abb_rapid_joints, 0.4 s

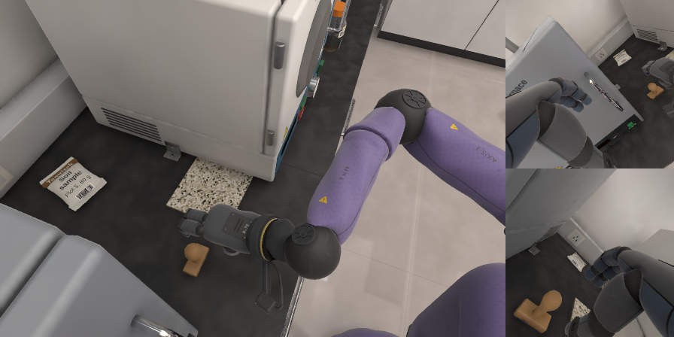R joints 106 31 -91 111 34 -87 83, 619 -118 133, 39 -10 -92, 92 -4 39, 59, tips 17 3 106, 26 78 107, 7 78 107. L joints 145 23 -84 95 97 -98 73, 472 70 369, 0 0 -100, -100 0 0, 83, tips 17 11 104, 26 -92 107, 7 -92 107. Torso joints 236. Camera 490 38 648, 18 -51 -84, -93 -36 2
T_ROB_R: MoveAbsJ [105.8,31.3,-90.9,111.0,33.9,-86.9,83.3], vmax, fine, tool0;
T_ROB_R: g_MoveTo 59.4;
T_ROB_R: Set_thumb [16.6,2.5,105.6];
T_ROB_R: Set_index [26.3,77.5,106.7];
T_ROB_R: Set_middle [7.2,77.5,106.7];
T_ROB_L: MoveAbsJ [145.0,23.1,-83.9,95.2,97.1,-98.2,72.9], vmax, fine, tool0;
T_ROB_L: g_MoveTo 82.6;
T_ROB_L: Set_thumb [16.8,10.8,104.2];
T_ROB_L: Set_index [26.3,-91.8,106.5];
T_ROB_L: Set_middle [7.2,-91.8,106.5];
Set_torso [235.5];

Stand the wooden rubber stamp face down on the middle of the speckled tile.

T_ROB_R: MoveAbsJ [104.2,27.2,-93.1,106.9,29.5,-85.8,85.4], vmax, fine, tool0;
T_ROB_R: g_MoveTo 59.1;
T_ROB_R: Set_thumb [16.7,2.5,105.5];
T_ROB_R: Set_index [26.3,77.7,106.7];
T_ROB_R: Set_middle [7.2,77.7,106.7];
T_ROB_L: MoveAbsJ [145.0,23.2,-83.9,95.2,97.1,-98.2,73.0], vmax, fine, tool0;
